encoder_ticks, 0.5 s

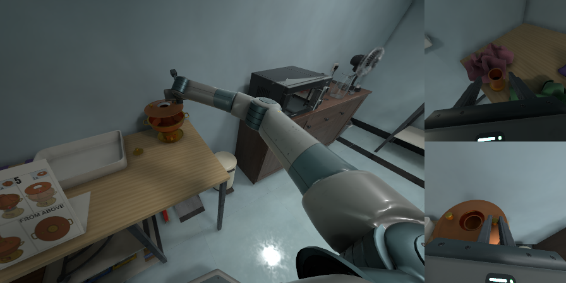R joints 84 17 -78 67 -141 58 59, 949 -87 247, 82 7 -57, 3 -100 -7, 19. L joints 33 99 -71 67 -130 22 80, 373 1055 107, 36 70 -62, 89 -45 0, 78. Torso joints 662. Base. Camera 135 -25 616, 71 -25 -65, -33 -94 0
3005,2245,1157,2808,443,2711,2716,19,2420,3171,1237,2807,568,2299,2954,78,662,0,0,2048

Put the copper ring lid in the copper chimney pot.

2957,2245,1147,2804,397,2674,2741,0,2420,3172,1237,2808,569,2298,2954,78,662,0,0,2048
